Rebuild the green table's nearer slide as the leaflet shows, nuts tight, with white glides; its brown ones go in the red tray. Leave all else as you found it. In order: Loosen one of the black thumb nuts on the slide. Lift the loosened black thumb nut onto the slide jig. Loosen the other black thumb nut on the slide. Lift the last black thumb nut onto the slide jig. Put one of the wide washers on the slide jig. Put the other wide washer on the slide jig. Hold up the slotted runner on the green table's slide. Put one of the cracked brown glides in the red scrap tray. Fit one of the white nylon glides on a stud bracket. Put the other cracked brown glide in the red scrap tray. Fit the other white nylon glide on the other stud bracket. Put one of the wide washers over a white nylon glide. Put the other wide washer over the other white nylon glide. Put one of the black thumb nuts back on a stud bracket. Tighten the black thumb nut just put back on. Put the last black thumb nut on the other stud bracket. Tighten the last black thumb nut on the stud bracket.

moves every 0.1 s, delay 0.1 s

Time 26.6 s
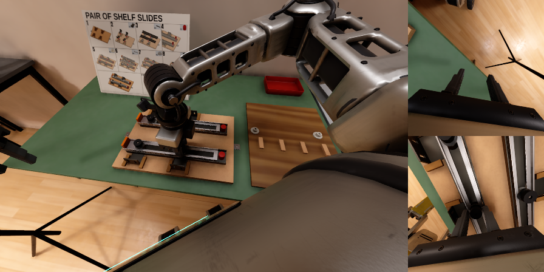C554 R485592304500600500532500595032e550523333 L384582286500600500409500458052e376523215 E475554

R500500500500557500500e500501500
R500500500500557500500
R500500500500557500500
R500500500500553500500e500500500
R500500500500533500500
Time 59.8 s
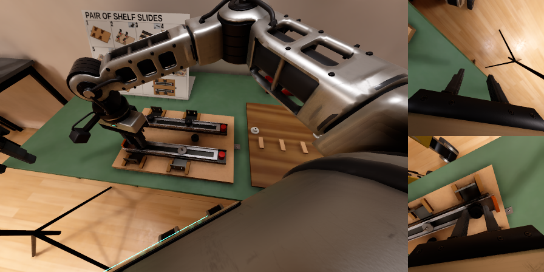C554 R450592309500600500408500539032e519523326 L384582286500600500409500458052e376522215 E475554

R500500500500557500500
R500500500500557500500
R500500500500557501500
R500500500500557501500e499493499
R500500500500557500500
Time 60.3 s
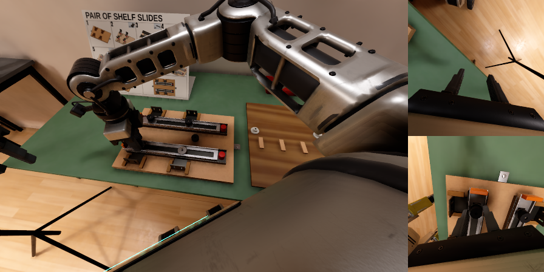C554 R450592309500600500488500599032e519522325 L384582286500600500409500458052e376522215 E475554

R500500500500556500500
R500500500500556500500
R500500500500557500500
R500500500500557500500
R500500500500557500500
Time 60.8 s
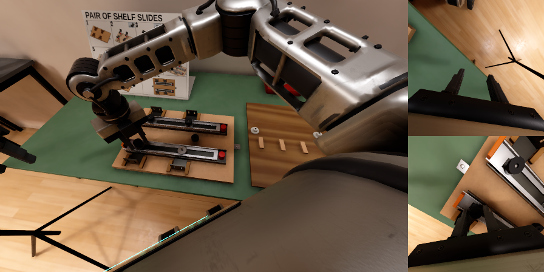C554 R450592309500600500580500560032e518519325 L384582286500600500409500458052e376522215 E475554

R500500500500557500500
R500500500500557501500
R500500500500556501500
R500500500500556500500
R500500500499553500500e496492497
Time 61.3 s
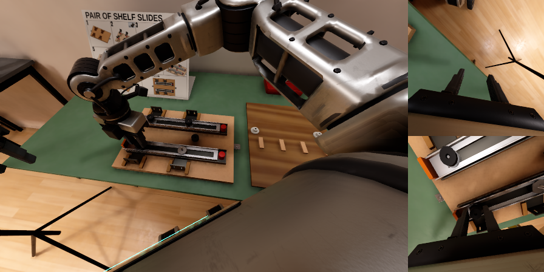C554 R450592309500600501592501461032e518517324 L384582286500600500409500458052e376522215 E475554

R500500500499534500500
R500500500500513500500
hold
R500500500500500500483
hold
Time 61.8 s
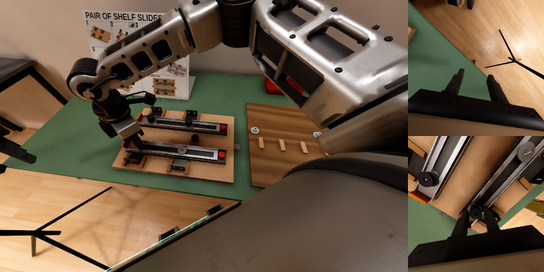C554 R450592309500600500569500427027e517515324 L384582286500600500409500458052e376522215 E475554

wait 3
R500500500500499500490
hold
R501500500500500500500
hold
R500500500500496500500
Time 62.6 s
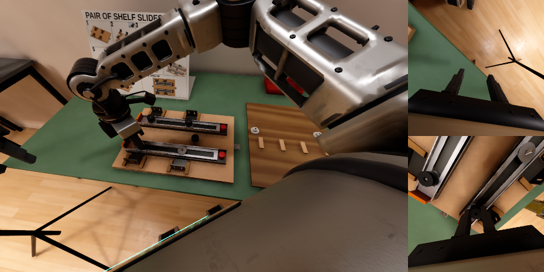C554 R450592309500600500569500428023e518515324 L384582286500600500409500458052e376522215 E475554

R500500500500477500500
R500500500500456500500
R501500500500446500500
R501500500500443500500
R501500500500443500500
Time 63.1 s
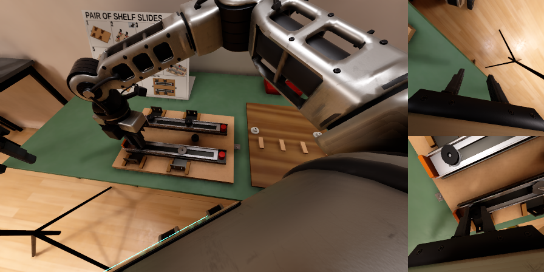C554 R450592309500600500600500494023e518518324 L384582286500600500409500458052e376522215 E475554

R500500500500443500500
R500500500500443500500
R501500500500443500500
R501500500500443500500
R501500500500443500500
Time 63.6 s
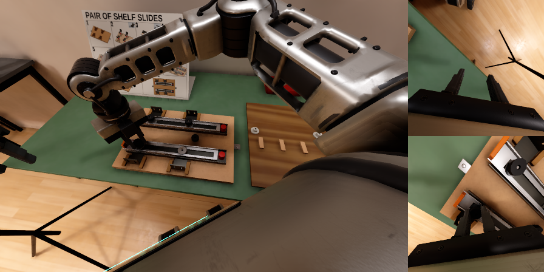C554 R450592309500600500564500577023e519520325 L384582286500600500409500458052e376522215 E475554

R501500500500444500500
R501500500500444500500
R501500500500443500500
R501500500500443500500
R501500500500443499500
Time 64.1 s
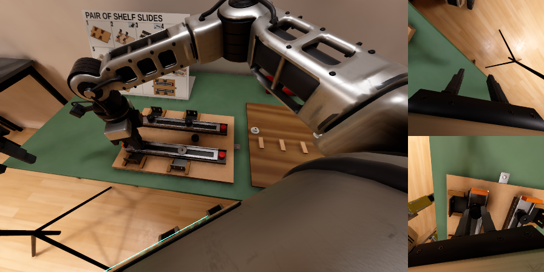C554 R450592309499600500465500594023e519522325 L384582286500600500409500458052e376522215 E475554

R501500500500443499500e498499499
R501500500500443500500
R501500500500443500500
R501500500500443500500
R500500500501443500500
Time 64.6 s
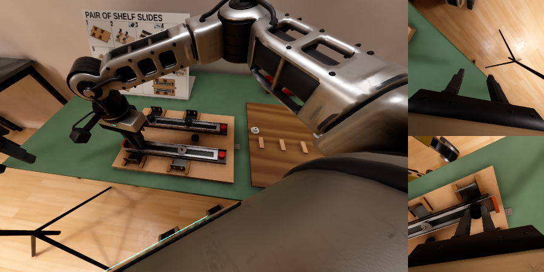C554 R450592309500600500401500517023e519523326 L384582286500600500409500458052e376522215 E475554

R500500500501443500500
R500500500500443499500
R500500500500443499500
R501500500500443500500
R501500500500443500500
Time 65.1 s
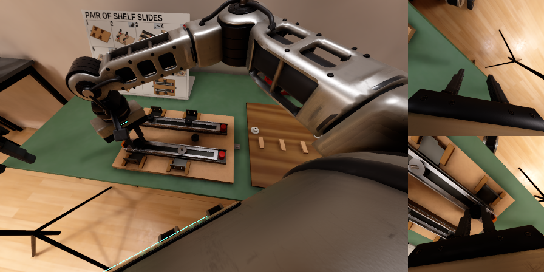C554 R450592309500600500436500423023e519525326 L384582286500600500409500458052e376522215 E475554

R500500500500447500510
R500500500500467500509
R500500500500491500500
R500500500500520500500
R500500500500543500500e498494499
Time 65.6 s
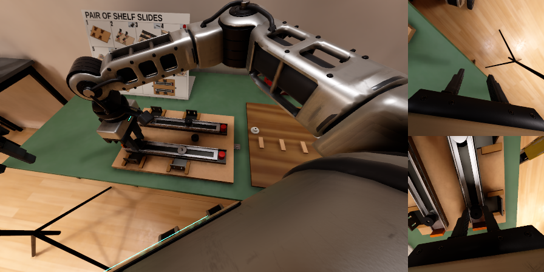C554 R450591309500600500487500401032e520526326 L384582286500600500409500458052e376522215 E475554

R500500500500553500500
R500499500500554500500
R500500500500554500500
R500500500500554500500
R500500500500554500500
